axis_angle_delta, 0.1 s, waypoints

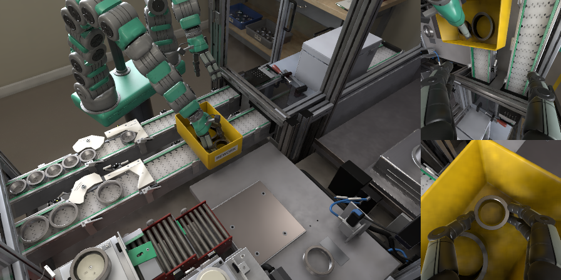R 699 -133 103, 55 21 -81, 36 -93 0, 53, tips 0 -34 145, 12 36 147, -12 35 146. L 522 7 258, 44 -10 -89, -85 27 -45, 126, tips 0 75 146, 12 -74 147, -12 -74 147. Camera 1103 -694 929, -41 51 -76, 78 62 0

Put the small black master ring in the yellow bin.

right position: 0.0 0.0 -0.4; rotation: -0.14 -0.83 -0.54 0.3; gripper: 3.8; thumb: 0.0 2.9 -1.0; index: 0.0 -2.7 -0.7; middle: 0.0 -2.3 -0.5
left position: 0.0 0.0 0.0; rotation: -0.70 -0.35 0.63 0.4; thumb: 0.0 0.0 -0.1; index: 0.0 0.0 0.0; middle: 0.0 0.0 0.0
